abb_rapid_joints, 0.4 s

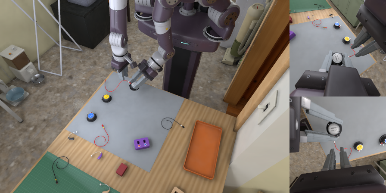R joints -6 29 21 116 0 14 103, 381 -157 116, 0 0 -100, 99 -12 0, 18. L joints -43 46 24 121 7 -62 2, 390 -90 101, 64 -45 -62, -58 -81 0, 35. Torso joints 850. Base. Camera 937 256 845, -53 -28 -80, -46 89 -1
T_ROB_R: MoveAbsJ [-5.8,29.0,21.2,115.8,-0.2,13.7,103.0], vmax, fine, tool0;
T_ROB_R: g_MoveTo 18.0;
T_ROB_L: MoveAbsJ [-43.5,45.9,24.2,120.9,7.0,-62.4,1.5], vmax, fine, tool0;
T_ROB_L: g_MoveTo 34.7;
Set_torso [849.9];
Set_base [0.0,0.0,0.0];

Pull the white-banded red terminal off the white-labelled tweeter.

T_ROB_R: MoveAbsJ [-6.2,29.4,21.5,115.6,0.6,13.1,102.6], vmax, fine, tool0;
T_ROB_L: MoveAbsJ [-43.5,44.0,23.8,122.2,7.2,-61.5,1.4], vmax, fine, tool0;
T_ROB_L: g_MoveTo 24.8;
Set_base [0.2,-0.1,0.0];
